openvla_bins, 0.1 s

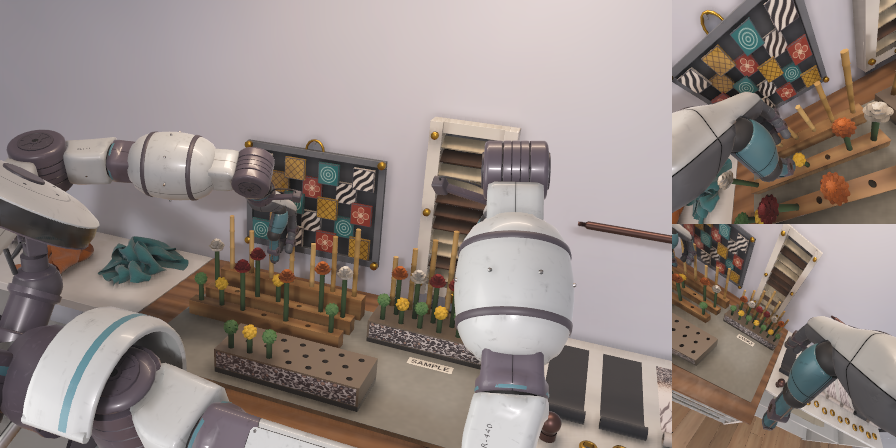R 248 91 1112, -5 93 38, 36 -34 87, 119, tips 21 -14 152, 30 130 154, 6 130 155. L -132 62 1628, -5 93 37, -28 34 -90, 38, tips 21 -29 153, 34 -87 154, 9 -87 154. Base. Camera 860, 5 -93 -38

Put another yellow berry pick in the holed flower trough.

128 128 128 128 128 128 255 128 128 128 128 128 128 128 128 128 127 136 132 128 128 128 82 128 128 128 128 128 128 128 128 128 128 128 128
